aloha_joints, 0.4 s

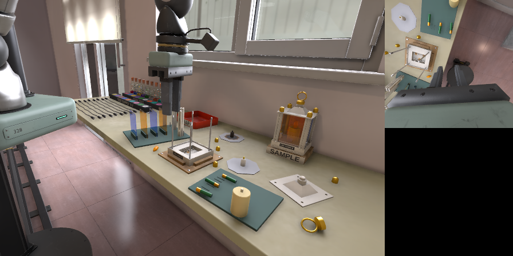R joints -13 29 -11 102 7 50 8, 551 38 936, -1 0 -100, -17 -99 0, 28. Torso joints 498. Base. Camera 715 -400 1052, -23 91 -33, 96 26 5
[-0.221, 0.507, -0.190, 1.774, 0.118, 0.878, 0.147, 0.26, 0.498, 0.000, 0.000, 0.000]

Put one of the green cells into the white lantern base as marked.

[-0.234, 0.764, -0.200, 1.484, 0.174, 0.915, 0.307, 0.22, 0.498, 0.000, 0.000, 0.000]
